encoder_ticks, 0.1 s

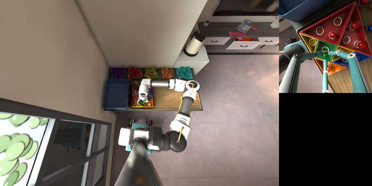R joints 90 26 -104 112 -98 77 -42, 378 2 816, -1 0 -100, 64 -77 0, 21, tips 0 -16 199, 15 8 199, -15 9 199. Torso joints 331. Base. Camera 77 1 1830, 36 4 -93, 11 -99 0
3075,2341,862,3320,933,2923,1565,21,0,-16,199,15,8,199,-15,9,199,331,0,0,2048

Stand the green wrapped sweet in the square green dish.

3073,2340,861,3319,930,2921,1566,6,0,-12,198,9,5,197,-8,4,197,331,0,0,2048
